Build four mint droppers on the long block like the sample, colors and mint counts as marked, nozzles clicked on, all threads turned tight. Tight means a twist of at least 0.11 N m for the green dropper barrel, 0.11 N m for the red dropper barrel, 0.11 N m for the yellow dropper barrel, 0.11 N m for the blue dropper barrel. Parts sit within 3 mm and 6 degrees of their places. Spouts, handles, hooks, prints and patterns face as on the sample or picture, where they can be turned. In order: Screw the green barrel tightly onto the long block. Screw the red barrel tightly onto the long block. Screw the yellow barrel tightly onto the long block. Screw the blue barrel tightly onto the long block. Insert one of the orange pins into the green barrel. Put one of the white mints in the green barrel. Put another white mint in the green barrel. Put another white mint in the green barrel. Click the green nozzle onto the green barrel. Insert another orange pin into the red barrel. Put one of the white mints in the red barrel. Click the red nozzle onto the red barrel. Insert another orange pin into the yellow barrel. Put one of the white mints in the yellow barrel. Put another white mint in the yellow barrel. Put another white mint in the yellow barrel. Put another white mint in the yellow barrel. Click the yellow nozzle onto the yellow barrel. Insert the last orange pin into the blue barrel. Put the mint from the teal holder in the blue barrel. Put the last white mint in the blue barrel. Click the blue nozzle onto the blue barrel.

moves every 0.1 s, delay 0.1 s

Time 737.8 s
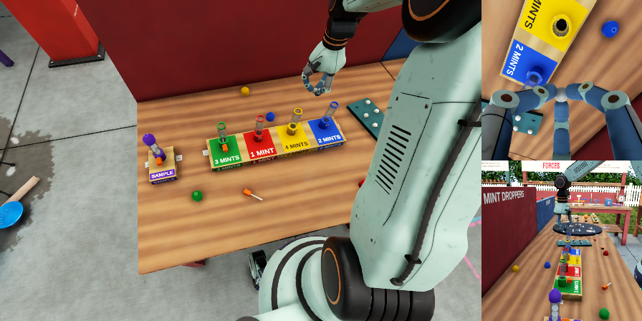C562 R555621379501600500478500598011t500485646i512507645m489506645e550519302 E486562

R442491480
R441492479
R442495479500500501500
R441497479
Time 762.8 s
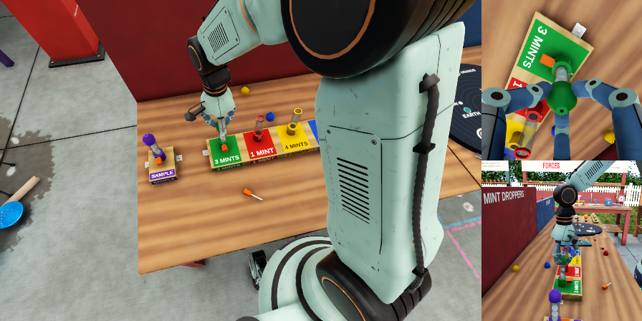C562 R483634353500600501478499598026t500479645i518510645m481511645e523520296 E486562

Rt500527484i465480473m534480474
hold
hold
R500503500
R500499500
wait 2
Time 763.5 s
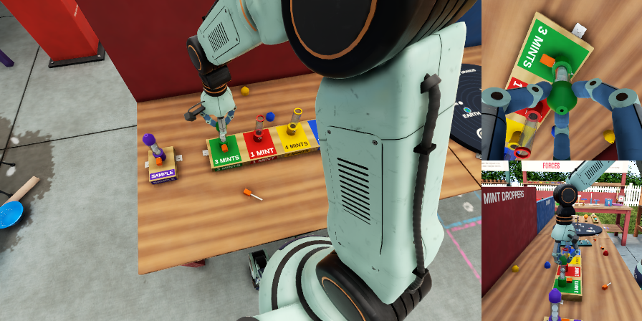C562 R483634353500600501478499597026t500479645i518511645m481511645e524519295 E486562

Rt500521489i473484482m527484483
Rt500508497i490494496m510494496
Rt500499500i501500500m499500500
R500501500t500497500i502501500m498502500
Rt500496500i504502500m497502500
R500499500t500492500i508504500m494504500
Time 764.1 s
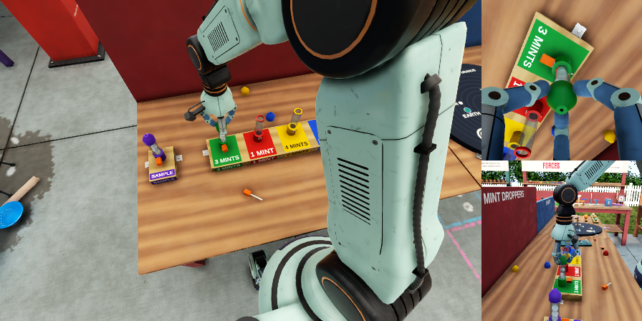C562 R483634353500600501478499598032t500476645i520512646m478512645e524519295 E486562

R500490500t500493501i508504501m494503501
R501480499t500502501i499499501m502499501
R503472494500501500500t500502501i497499501m503499501
R506472486499503499500t500503500i496498500m504498500
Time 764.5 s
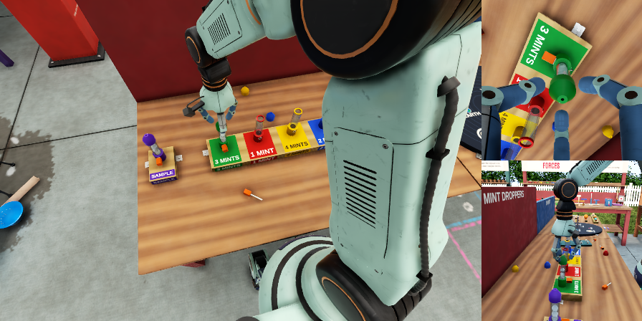C562 R484628352500600501478499598041t500472646i525514647m475514646e525518293 E486562

R513488472499504498500t500502500i496498499m503498499
R519509459499504498500t500513496i484491493m515491493
R522524453499505498500t500503499i495497498m505497498
R522533453498505498500t500512495i485491493m515491493
